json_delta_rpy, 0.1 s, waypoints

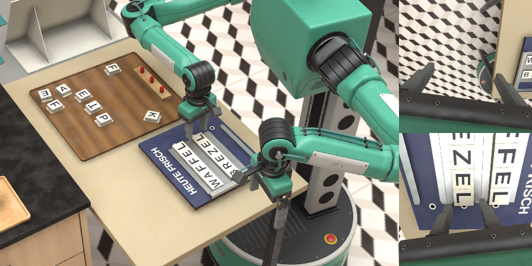R 418 67 58, 0 1 -100, 94 35 0, 49. L 453 531 251, -1 0 -100, 0 -100 0, 110. Base. Camera 1032 1350 1421, -32 -65 -69, -91 40 4

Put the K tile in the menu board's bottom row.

{"right": {"position": {"x": 29.6, "y": -56.8, "z": 0.0}, "rotation": {"roll": 0.1, "pitch": -0.4, "yaw": 41.2}}, "left": {"position": {"x": -0.1, "y": -0.9, "z": 0.3}, "rotation": {"roll": -0.3, "pitch": -0.4, "yaw": 0.0}}, "base": {"forward": 0.0, "left": 0.1, "turn_left": 0.0}}
